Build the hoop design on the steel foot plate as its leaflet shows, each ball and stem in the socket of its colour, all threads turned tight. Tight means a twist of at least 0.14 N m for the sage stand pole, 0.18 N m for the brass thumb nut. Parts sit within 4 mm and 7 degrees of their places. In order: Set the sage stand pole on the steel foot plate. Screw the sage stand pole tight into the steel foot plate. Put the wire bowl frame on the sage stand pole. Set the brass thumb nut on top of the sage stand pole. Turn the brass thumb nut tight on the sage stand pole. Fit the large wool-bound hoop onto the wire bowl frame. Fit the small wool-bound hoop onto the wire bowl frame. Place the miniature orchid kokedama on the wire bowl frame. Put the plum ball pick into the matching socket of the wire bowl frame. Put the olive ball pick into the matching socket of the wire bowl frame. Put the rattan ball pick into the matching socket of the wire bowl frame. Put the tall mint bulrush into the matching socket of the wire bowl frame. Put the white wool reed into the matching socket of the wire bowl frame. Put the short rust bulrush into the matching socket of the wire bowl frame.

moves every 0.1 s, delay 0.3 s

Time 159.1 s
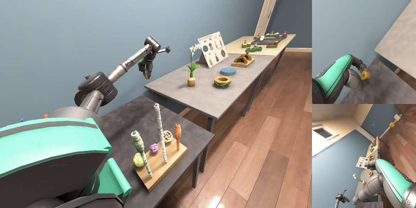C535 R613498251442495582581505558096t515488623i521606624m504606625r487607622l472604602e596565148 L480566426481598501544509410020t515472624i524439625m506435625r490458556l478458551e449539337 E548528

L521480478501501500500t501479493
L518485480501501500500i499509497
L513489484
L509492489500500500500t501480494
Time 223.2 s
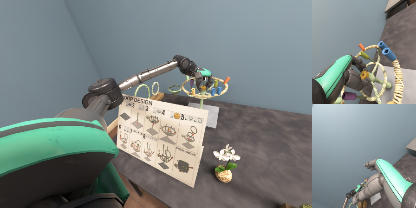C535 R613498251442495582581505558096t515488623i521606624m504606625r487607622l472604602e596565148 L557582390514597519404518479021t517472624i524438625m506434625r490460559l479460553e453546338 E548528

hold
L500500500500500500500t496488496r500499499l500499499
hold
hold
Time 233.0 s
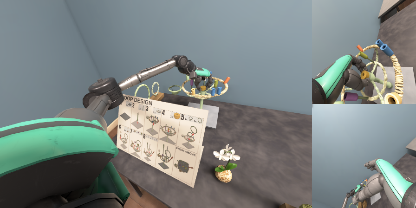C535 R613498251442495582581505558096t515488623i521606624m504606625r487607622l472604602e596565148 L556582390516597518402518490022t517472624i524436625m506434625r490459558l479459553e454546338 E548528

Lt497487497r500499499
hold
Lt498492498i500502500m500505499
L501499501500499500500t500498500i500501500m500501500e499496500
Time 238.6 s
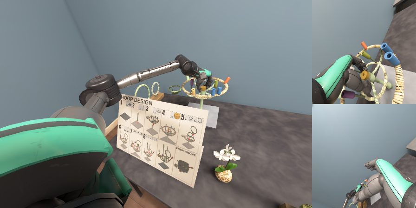C535 R613498251442495582581505558096t515488623i521606624m504606625r487607622l472604602e596565148 L557583390510597522413519455029t517476624i523433625m506431625r490459557l478460552e452542338 E548528

L503499502500445501500i500498500r500499505l500501503
L503499501500446501500r500501505l500501505
L502500501500449502500r500500504
L501500501500453502500r500501503l501500504e567496477
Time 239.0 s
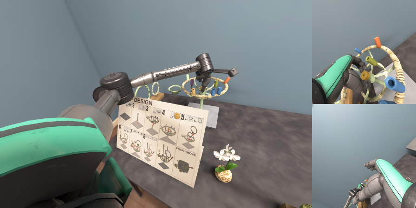C535 R613498251442495582581505558096t515488623i521606624m504606625r487607622l472604602e596565148 L557582391494597524461520410034t516478624i523429625m506428625r490459560l479460554e464542339 E548528

L500500499500469502500r500500502
L499499498500487501500r500500502
Li500499500
hold
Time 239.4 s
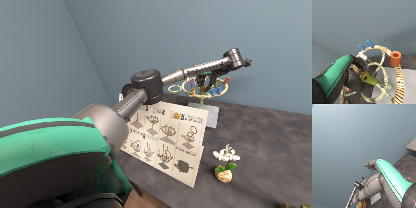C535 R613498251442495582581505558096t515488623i521606624m504606625r487607622l472604602e596565148 L558582392480597514529520406035t516478624i523428625m506428625r490460565l479461559e491542333 E548528

hold
hold
Lt499496500i500504500m500505500
L500500499500501500500t499495500
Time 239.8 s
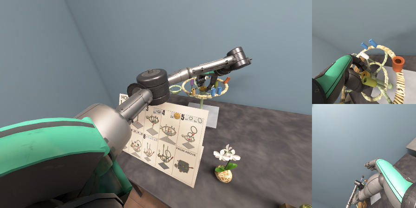C535 R613498251442495582581505558096t515488623i521606624m504606625r487607622l472604602e596565148 L557582391479597513534520408036t516478624i523428625m506428625r490460566l479461560e497542331 E548528

Li500504500m500505500
L499500500500502500500t500496500i500504500m500505500
Lt500501500i500504500m500501500
L499499500500505500500i500504500
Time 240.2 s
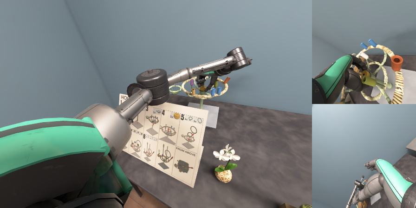C535 R613498251442495582581505558096t515488623i521606624m504606625r487607622l472604602e596565148 L557582391479597513533520408029t515475624i523431625m506432626r490460566l479461560e496542331 E548528

L500499499500520500500t500496499i500500499m500503499
L499500499500537500500t501491498i500502499m500506498r500500497l500500498
L497500499500548500500e435500518
L496499499500553500500t500492498r500500497l501500497
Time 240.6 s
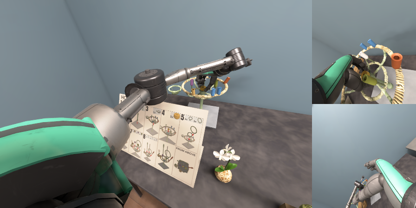C535 R613499251442495582581505558096t515488623i521606624m504606625r487607622l472604602e596565148 L557582391479597515526520405027t515475624i523435625m507432626r490460566l479461560e494542332 E548528

L497499499500554500500t498491498i500501500r500500497l501499497
L497499499499554499500t497490498i500502500m499505498r500500497
L497499500499549499500t497489498m499506498r500500497l500500498e460496498
L497499501500542499500r500500497l500500498
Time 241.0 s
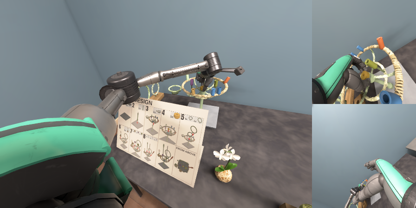C535 R613498251442495582581505558096t515488623i521606624m504606625r487607622l472604602e596565148 L557582391492597525458519411022t517473624i523436624m507435625r490460563l479461557e470542339 E548528

L498499502500538499500t498489497i499503499m500508497l500500498
L498499502499537498500r500499497l500499498
L499499503499537498500t497489497l500499498
L499499503500535498500
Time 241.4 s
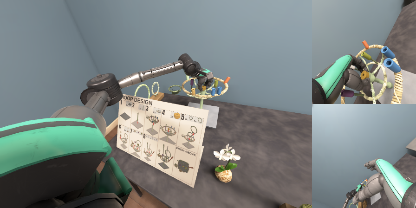C535 R613498251442495582581505558096t515488623i521606624m504606625r487607622l472604602e596565148 L557582390508597523412518457021t517471624i524436625m506434626r490460559l479460554e454542338 E548528

L500498502500522498500
L501498501500508499500r499499499l500499499
hold
hold
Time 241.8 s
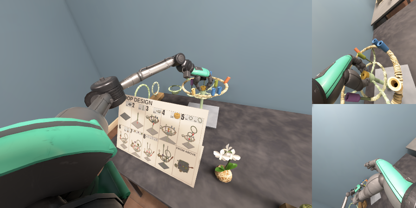C535 R613498251442495582581505558096t515488623i521606624m504606625r487607622l472604602e596565148 L556582390519597515402519504021t517472624i523437624m506435625r490459557l478459552e455545338 E548528

Lt498494499i500501500m500504499
L502499501500497499500t501500500i500500501m500501500r501501500l500501500
L502499501500484500500t500501500i500499500m500499500e490492499
L502499500500472500500t500501500i500498500m500498500
L502499499500466500500t499501500i500497500m500497500
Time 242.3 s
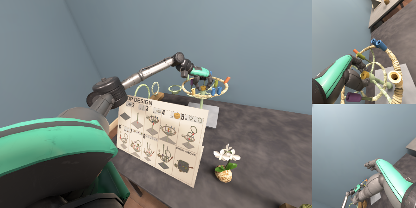C535 R613498251442495582581505558096t515488623i521606624m504606625r487607622l472604602e596565148 L556582390520597515402519507021t517472624i523437624m506435625r490458556l478458551e457545338 E548528

L502500499501465500500t500502500i500497500m500497500
L503500499501464500500t500504500i500494500m500495500r499500503l501500501
L503499500500462500500t499504499r500501503l501501505
L503499501501456500500t499503500r500501507
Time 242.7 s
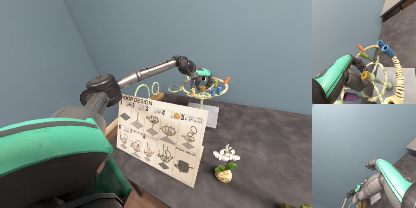C535 R613498251442495582581505558096t515488623i521606624m504606625r487607622l472604602e596565148 L557583390514597520405519474027t516475625i523435625m506432626r491459556l478459551e453542338 E548528

L503499501501449500500t499501500l500501503
L503499501501446500500i500499500l500500502
L503499502501446501500r500500502l500500502
L502500502500448501500r500500502
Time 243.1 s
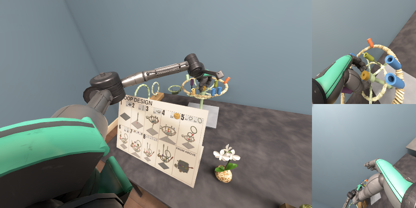C535 R613498251442495582581505558096t515488623i521606624m504606625r487607622l472604602e596565148 L557583390501597525434519427036t516479624i523429625m506428626r491460560l479460555e458541339 E548528

L501500501500452501500l500500502e568497479
L500500499500465501500
L499499498500483501500l500501502
hold
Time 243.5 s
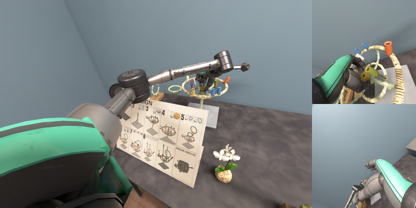C535 R613498251442495582581505558096t515488623i521606624m504606625r487607622l472604602e596565148 L558582391484597519503520402037t515479624i523428625m506427626r491460565l478460558e483542336 E548528

hold
hold
hold
L501500500500501501500t500496500i500502501m500504500
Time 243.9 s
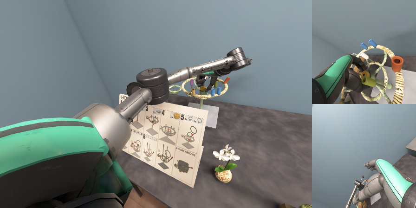C535 R613499251442495582581505558096t515488623i521606624m504606625r487607622l472604602e596565148 L557582391479597513534520408037t515479624i523428625m506427626r491460565l478461560e496541331 E548528

L500500500t500495500i500507501m500506500
L499499500500502500500t500495500i500504500
Lt500495500i500506500m500506500
L500499500500502500500t500499500i500502500m500501500
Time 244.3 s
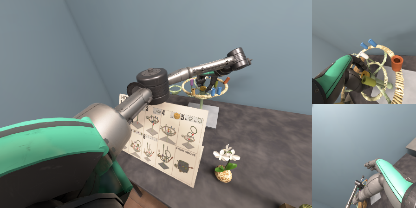C535 R613499251442495582581505558096t515488623i521606624m504606625r487607622l472604602e596565148 L557582391478597513533520408036t515479624i523428625m506428626r491460565l478461560e496541331 E548528

L500500500500505500500t500495499i500504500m500503499r499499500l501500499
L500500499500520500500t500491498i500505499m500504498r500500497l501500497
L499500499500537500500
L497499498500548499500i500504499m500506498r500500497e433499518
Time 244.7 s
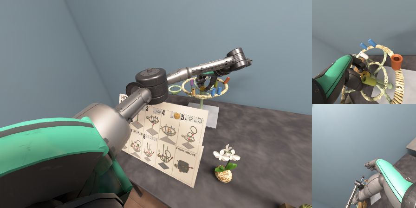C535 R613499251442495582581505558096t515488623i521606624m504606625r487607622l472604602e596565148 L557582391478597514531520407026t515475625i523434626m506434626r491460565l478461560e495541331 E548528

L496499498500552499500t499491498m500506498r500500497l501499497
L496499499500554500500t498489497i500503499m500506498
L496500499499554500500t497488497m500506498r500500497
L496500500499549499500t497487497i499504499m500507498r500500497l500500498e459497498
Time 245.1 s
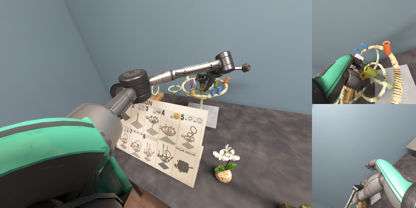C535 R613499251442495582581505558096t515488623i521606624m504606625r487607622l472604602e596566148 L558583391487597522486520403022t517473624i523438625m506435625r491460563l479461557e477541337 E548528

L496499501500542499500t497488497l500500498e474495498
L497499502500537499500m500507497r500499498l500500498e486499498
L497499503499536499500l500499498
L498499503499535499500
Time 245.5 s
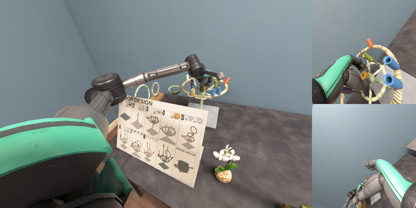C535 R613499251442495582581505558096t515488623i521606624m504606625r487607622l472604602e596566148 L558583390504597525423519440020t517472624i524439625m506435625r491460559l479460554e456541338 E548528

L498499503500534498500t497489497i500503499r499499499
L499499502500524498500
L500499502500511498500
Lt496488497r500499499l500499499
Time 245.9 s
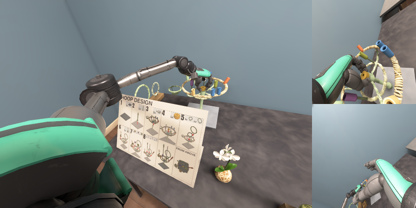C535 R613499251442495582581505558096t515488623i521606624m504606625r487607622l472604602e596566148 L557583390516597518403519487020t517472624i523439625m506435625r491459558l479460552e453542338 E548528

hold
L500500500500500500500
hold
hold
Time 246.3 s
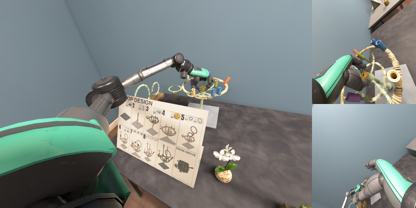C535 R613499251442495582581505558096t515488623i521606624m504606625r487607622l472604602e596566148 L557583390521597515402520508020t517472624i524439625m506435625r490459557l479459551e457545338 E548528

hold
L500500500
hold
hold
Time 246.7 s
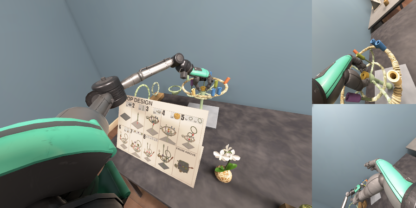C535 R613499251442495582581505558096t515488623i521606624m504606625r487607622l472604602e596566148 L556583390521597515402520508020t516472624i524439625m506435625r490458556l478458551e456545338 E548528

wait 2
L501499501500499500500t498494499i500502500m500504499r500499500
L502499502500496500500t500499500i500501500m500501500r500499500
L502499502500484500500t500501500i500499500m500499500r500501500
L502500501500472500500t500501500i500498500m500498500r500501500
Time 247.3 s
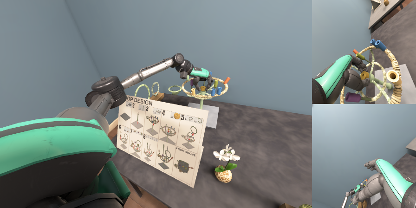C535 R613499251442495582581505558096t515488623i521606624m504606625r487607622l472604602e596566148 L556583390521597515402520508020t516472624i524439625m506434625r490458556l478458551e456545338 E548528

L502500500500466500500t499501500i500497500m500497500
L502500499500465500500t500501500i500497500m500497500
L502500499500464500500t500505500i500491500m500495500r500501502l500500502
L503499499500462500500t500505499i499491500r500501506l500501503
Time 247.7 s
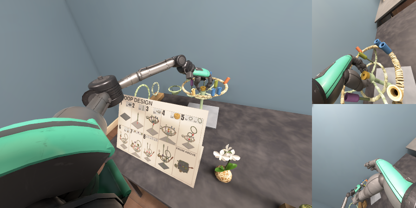C535 R613499251442495582581505558096t515488623i521606624m504606625r487607622l472604602e596566148 L557583390517597518403519486025t516475625i524438625m506433626r490458556l478458551e453543338 E548528

L503499500501456500500t500503500i499494500r500501505l501502506
L503499501501449500500t499500500l500501504
L503499502500445500500t500499500r500500502
L503500502500445501500r500500502l500500502
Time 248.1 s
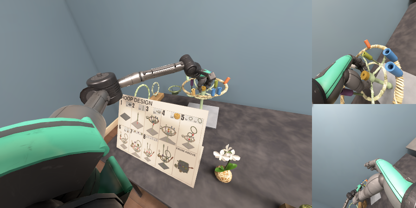C535 R613499251442495582581505558096t515488623i521606624m504606625r487607622l472604602e596566148 L557583390506597524423519439035t515479625i524430625m506428626r490459558l478459552e455541338 E548528

L502500501500449502500t500499500e568497486
L501501501499452502500r500500502
L500499500499465501500r500500502l500500502
L499501497500483501500
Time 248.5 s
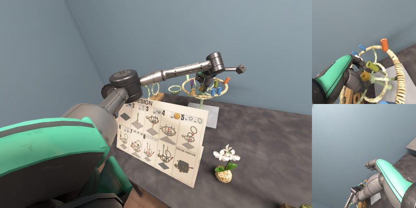C535 R613499251442495582581505558096t515488623i521606624m504606625r487607622l472604602e596565148 L558582391488597522486520403037t515479624i523428625m506427626r490460563l478460556e476541338 E548528

Lr500500502
Ll501501501
hold
hold
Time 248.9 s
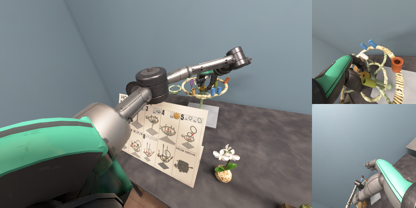C535 R613499251442495582581505558096t515488623i521606624m504606625r487607622l472604602e596565148 L557582391479597513534520408036t515479625i523428625m506427626r490460565l478460559e496540331 E548528

L500500500499501500500t500496500i500503500m500504500
Lt500494500i500505500m500506500
L499499500500502500500
Lt500499500i500505500m500506500
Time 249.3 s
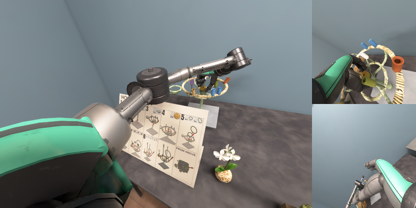C535 R613498251442495582581505558096t515488623i521606624m504606625r487607622l472604602e596565148 L557582391479597513534520408036t515479625i523428625m506427626r490460566l479461560e496541331 E548528

L500500500500502500500t500501500i500505500
L500500500500505500500t500494499i500501500m500502499r500500499l500500499
L500500499500520500500t500490498i500501499m500502498r500500497l500500498
L499500499500537500500t500491498i500499499l500500497e449498519
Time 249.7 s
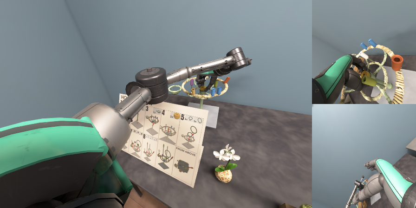C535 R613498251442495582581505558096t515488623i521606624m504606625r487607622l472604602e596565148 L557582391479597513532520407027t515475625i523433625m506433626r490460566l479461560e495541331 E548528

L497499498500548500500t500491498i500502499m500505498r500500497
L496499498500553500500t499491498i500502500m500505499r500500497l501500497
L496499499500555499500t498491498i500503500m500506499
L496500500499554499500t497490498r500500497l501499498e445500500
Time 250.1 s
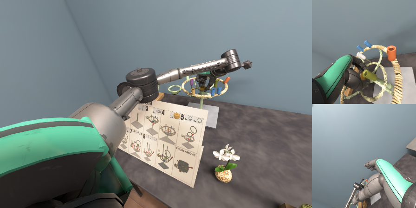C535 R613499251442495582581505558096t515488623i521606624m504606625r487607622l472604602e596565148 L558583391483597519504520402024t516474624i523435625m507434625r491460564l479461558e484540336 E548528

L496500500499548499500t497488497i500502499m499507497r499500497l500500498e461496498
L497500501500542499500i499503499l500500498e476496498
L498500502500538499500t497488497r500499497l500500498
L498499503500536499500r500499498l500499498
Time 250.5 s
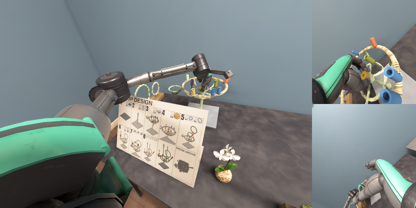C535 R613498251442495582581505558096t515488623i521606624m504606625r487607622l472604602e596565148 L558583390500597525434519427021t518472624i523437625m507435626r491460561l479461555e459541339 E548528

L498499503499535499500
L498499503500534499500
L500499502500524498500t496488497r500499499l500499499
L501499502500511498500
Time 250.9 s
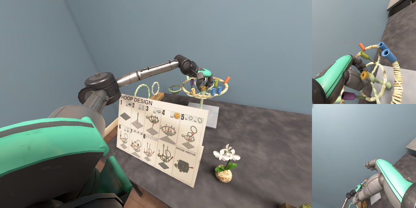C535 R613498251442495582581505558096t515488623i521606624m504606625r487607622l472604602e596565148 L557583390513597520405518475020t517472624i523438624m506435625r490459558l479460553e453541338 E548528

hold
Lt495488497r499498499l500499499
L500500500500500500500
hold
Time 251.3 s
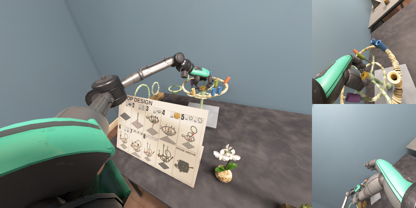C535 R613498251442495582581505558096t515488623i521606624m504606625r487607622l472604602e596565148 L557583390520597514402519508021t517472624i523438624m506435625r490459557l478459551e457544338 E548528

hold
hold
L500500500
hold
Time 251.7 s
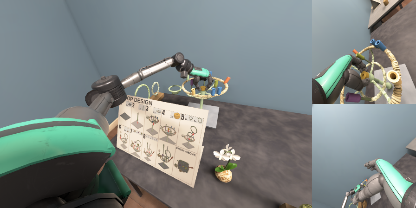C535 R613498251442495582581505558096t515488623i521606624m504606625r487607622l472604602e596565148 L556583390520597514402519508021t516472624i523438624m506434625r490457556l478458551e457544338 E548528

hold
hold
hold
L500500500
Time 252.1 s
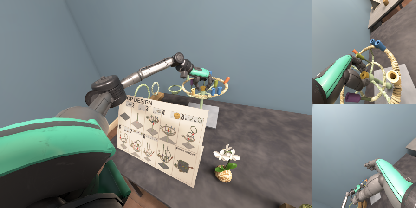C535 R613498251442495582581505558096t515488623i521606624m504606625r487607622l472604602e596565148 L556583389520597514402519508021t515472624i523438624m506434625r490457556l478458551e456544338 E548528

hold
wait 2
L501499502500499500500t498492498i500501500m500505499
L502499503500496500500t499498500i500501500m500501500
L502499503500485500500t500501500i500499500m500499500
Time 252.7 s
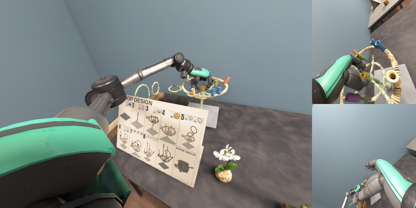C535 R613498251442495582581505558096t515488623i521606624m504606625r487607622l472604602e596565148 L556583389520597514402519508021t515472624i523438624m506434625r490457556l478458551e456544338 E548528

L502499502500472500500t500501500i500498500m500498500
L502500500500466500500t499501500i500497500m500498500
L502500499501465500500t499501500i500498500m500497500
L503500499501464499500t500505499i500494500m500495500r500501502l500501501
